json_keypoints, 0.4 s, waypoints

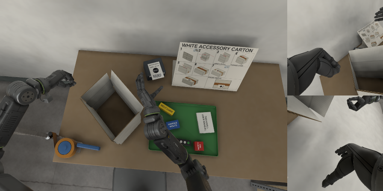R 536 -68 394, 90 -42 -11, 43 87 23, 81, tips 12 -10 103, 18 88 105, 3 90 105, -11 90 102, -23 88 86. L 546 274 361, 6 -38 -92, -92 33 -20, 0, tips 12 -34 104, 18 -41 105, 3 -41 105, -11 -43 103, -24 -44 92. Base. Camera 247 -39 1066, 32 0 -95, 0 -100 0
{"right": {"points": [427.4, -17.2, 406.6, 513.8, -111.4, 382.1, 557.4, -23.8, 405.5], "thumb": [12.4, -10.3, 103.3], "index": [17.5, 87.6, 104.7], "middle": [3.1, 89.6, 105.4], "ring": [-10.8, 89.9, 102.0], "little": [-23.4, 87.7, 85.9]}, "left": {"points": [538.9, 320.1, 471.9, 536.7, 277.2, 359.4, 555.2, 270.7, 363.3], "thumb": [11.9, -33.8, 103.6], "index": [18.2, -40.9, 105.0], "middle": [3.1, -41.1, 104.7], "ring": [-10.7, -42.6, 102.6], "little": [-23.5, -44.2, 91.7]}, "base": [0.0, 0.0, 0.000]}

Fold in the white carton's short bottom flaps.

{"right": {"points": [411.7, -0.6, 474.8, 461.7, -37.5, 360.4, 517.9, 31.8, 406.9], "thumb": [12.5, -10.4, 103.5], "index": [17.6, 89.6, 104.6], "middle": [3.1, 89.2, 105.2], "ring": [-10.7, 89.8, 101.7], "little": [-23.3, 87.8, 86.0]}, "left": {"points": [537.9, 283.9, 452.5, 546.9, 266.0, 333.7, 564.5, 257.6, 338.0], "thumb": [12.0, -37.7, 102.8], "index": [18.2, -41.5, 104.5], "middle": [3.1, -40.1, 104.7]}, "base": [0.1, -0.1, 0.000]}
